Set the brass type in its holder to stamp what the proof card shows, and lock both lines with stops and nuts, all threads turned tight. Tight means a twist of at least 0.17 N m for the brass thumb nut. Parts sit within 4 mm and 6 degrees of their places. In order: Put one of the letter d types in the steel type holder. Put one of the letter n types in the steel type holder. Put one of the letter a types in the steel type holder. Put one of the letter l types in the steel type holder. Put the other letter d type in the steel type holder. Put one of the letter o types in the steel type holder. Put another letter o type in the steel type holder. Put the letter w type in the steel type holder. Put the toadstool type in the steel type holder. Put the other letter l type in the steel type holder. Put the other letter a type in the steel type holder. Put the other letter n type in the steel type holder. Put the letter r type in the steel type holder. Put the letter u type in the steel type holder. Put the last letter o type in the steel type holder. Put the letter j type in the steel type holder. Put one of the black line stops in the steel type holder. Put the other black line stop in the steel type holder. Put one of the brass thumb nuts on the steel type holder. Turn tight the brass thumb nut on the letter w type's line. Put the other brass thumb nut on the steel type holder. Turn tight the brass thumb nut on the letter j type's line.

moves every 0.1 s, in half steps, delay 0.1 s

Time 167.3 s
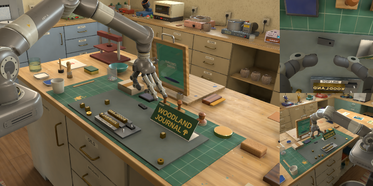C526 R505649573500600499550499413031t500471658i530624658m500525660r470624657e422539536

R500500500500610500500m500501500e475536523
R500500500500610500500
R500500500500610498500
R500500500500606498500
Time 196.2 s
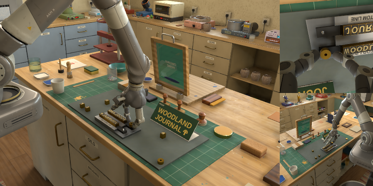C526 R492660518490599510430486570027t500474676i530619662m500524678r470617664e455509479

R500504502500386502500i500504496r500506495
R502506500500396502500
R500508500500412500500i500504497r500504497
R498504502500446500500r500503498
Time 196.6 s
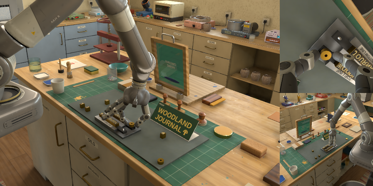C526 R492662518485599500401485499027t500474676i530620661m500524678r470623659e460514477

R500500500500480500500
R500500500
R500500500r500502498
hold
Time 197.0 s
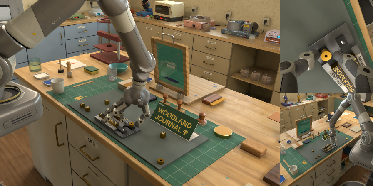C526 R492662518485599499402485490027t500474676i530624657m500524678r470623659e460514477

hold
Rt500505500m500495500r500502498
R500500500500502500500
Rt500505500m500495500
R498500500500502500500t500500499m500495500
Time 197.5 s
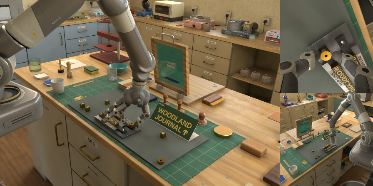C526 R492662518485599499402485491022t500476676i530624657m500521678r470622659e460514477

Rt500506498i500498501m500493497r500501499
R498500500500508500500t500511496i500493506m500485494r500498502
R500500500500536500500t500517494i500493506m500479491r500494505
R500500500500566500500i500492506m500480492r500492507e488488509
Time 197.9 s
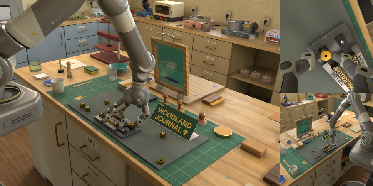C526 R492662518485599500401485497019t500477676i530621660m500519678r470620661e460514477

R498498498500592500500i500492506r500491506
R498498500500608500500i500492506r500493505
R498498500500614500500i500492505r500493505
R498498500500614500500i500492505r500492505
